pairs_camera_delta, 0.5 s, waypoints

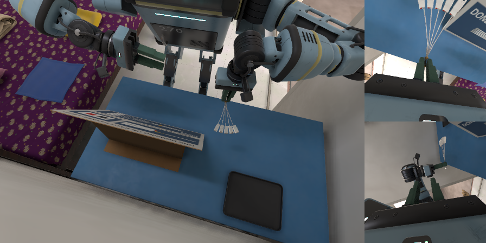R -62 -168 521, 95 31 8, -19 37 91, 27. L 152 -82 645, -5 43 90, -99 -11 0, 7. Base. Camera 699, 0 -43 -90

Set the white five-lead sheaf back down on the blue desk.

R: position x=+0 y=+0 z=+0 | L: position x=+25 y=+62 z=+87 rotation rx=-0.2 ry=+1.5 rz=-3.7 grip=-7 | base forward=+0 left=+0 turn_left=+0.0
